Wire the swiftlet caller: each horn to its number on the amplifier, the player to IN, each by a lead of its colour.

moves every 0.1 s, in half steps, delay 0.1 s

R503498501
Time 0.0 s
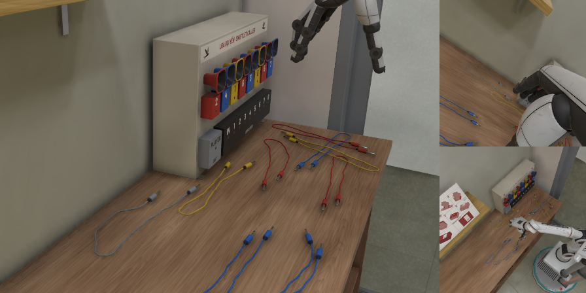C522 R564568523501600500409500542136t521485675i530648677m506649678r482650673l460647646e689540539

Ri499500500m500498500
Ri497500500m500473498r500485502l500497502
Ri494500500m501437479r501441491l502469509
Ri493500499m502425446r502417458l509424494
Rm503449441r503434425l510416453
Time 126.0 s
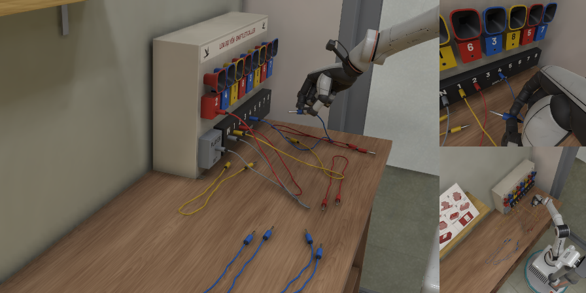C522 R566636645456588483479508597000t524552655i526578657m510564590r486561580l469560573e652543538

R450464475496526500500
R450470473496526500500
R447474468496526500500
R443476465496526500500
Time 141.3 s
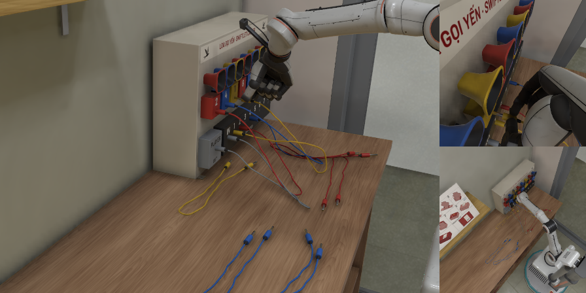C522 R528631644456590502540518590000t524551655i526578657m509564589r486561579l469559572e627552547

R497498504502496504500t501511495i502489493
R495498503503494505500t501512495
R495498503503494507500i502488493r499500499
R495496503503494507500m500500499
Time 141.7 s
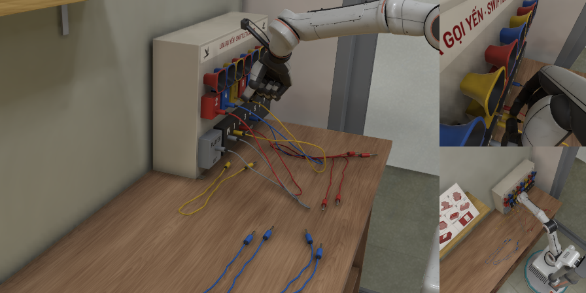C522 R527631645452588502536518591000t524551655i526578657m509564590r486561580l469559573e628552547

R492496502503496505500
R490496503t502514493i503486491
R489498501t502517492i503484490
R489496501t503519491i504482489
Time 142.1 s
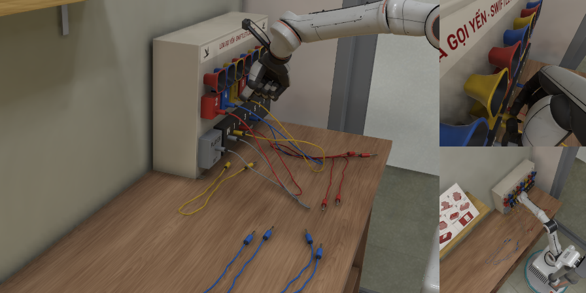C522 R525631646451587502534517592000t524551655i526578657m510564589r485561580l469559573e628552547

R489496501t503521489i504480487
R487498502t504523488i505478485l500500499
R488498503t504524487i505476484
R487496504
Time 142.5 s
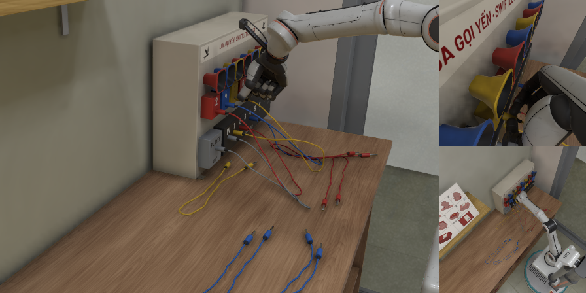C522 R523630646451587502535517592000t523552655i526578657m510564589r485561579l468559572e626553548

R487498504
R488498503
R486498502
R484498503
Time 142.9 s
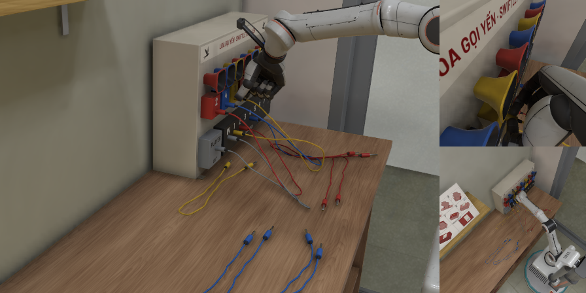C522 R522630647451587502535518592000t522552655i526578657m510564589r485561579l468559572e625554549

R487498504
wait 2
R498498501t503513494i502487493
R504498500500500500500t501500500i500499500
R508494498t500499500i500501500
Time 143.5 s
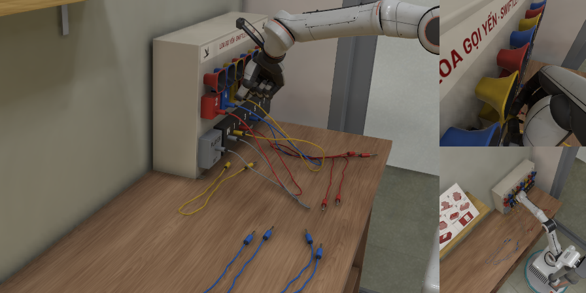C522 R521630647450587502535517592000t521552655i526579658m510564589r485561579l468559572e625554549

R509488496t500498500i500502500
R513484496499508498500t500498500i500503500
R522482494502518499500t500497500i500503500
R532484493502526499500t501492500i499509499m500499506r500498505l501498505
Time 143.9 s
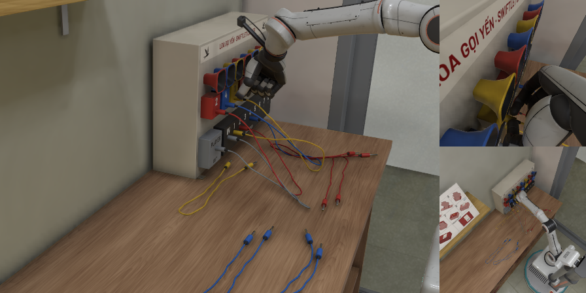C522 R523628646451587505539517590002t521549655i526581658m510564589r485561579l468559572e626553547

R542488495501532497500t502494500i499508499m500499508
R550494498501536497500t502497500m499501510r501496506l501497508
R555498498503536496500m499500509r500498507l501499505
R560504500503536496500t501500500m500499507r500499506l500500504
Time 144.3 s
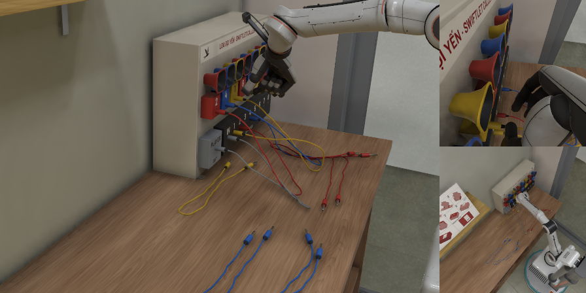C522 R533626647454587518560516578012t523543655i525590657m509563599r486557586l469556579e628551544

R561512502501538497500m500500503r500501505l501500502
R563514506501538497500m500500503r500500503l501499503
R564516505502536495500r500500503l501500502
R565520507502538495500l501500502
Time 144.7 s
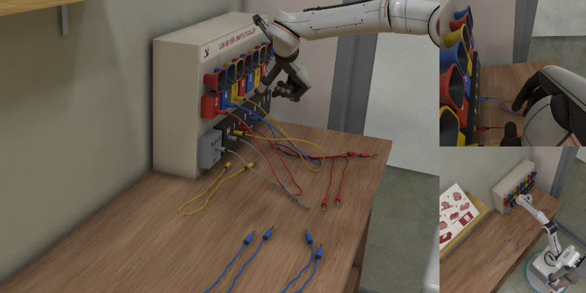C522 R547628648462587531579514559012t524543655i525590657m509562605r486557593l470556583e628551544

R565522507500538496500
R563524507500538496500
R566524508500538496500
R564526509500536496500
